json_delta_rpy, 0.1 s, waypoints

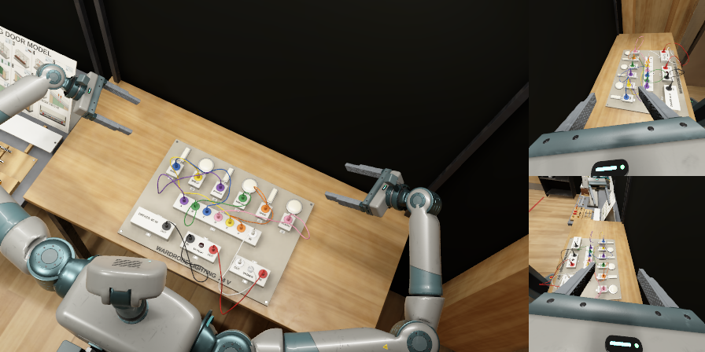R 630 -307 386, 14 80 -59, 98 -17 0, 100. L 590 355 277, 25 -77 -58, -95 -31 0, 100. Base. Camera -93 -246 1751, 42 9 -90, 42 -90 11

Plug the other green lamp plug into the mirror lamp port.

{"right": {"position": {"x": -0.2, "y": -0.9, "z": 0.2}, "rotation": {"roll": -0.2, "pitch": 0.0, "yaw": -0.6}}, "left": {"position": {"x": -0.5, "y": 2.8, "z": 1.7}, "rotation": {"roll": 0.1, "pitch": 0.0, "yaw": 0.1}}, "base": {"forward": 0.3, "left": -0.6, "turn_left": 0.0}}
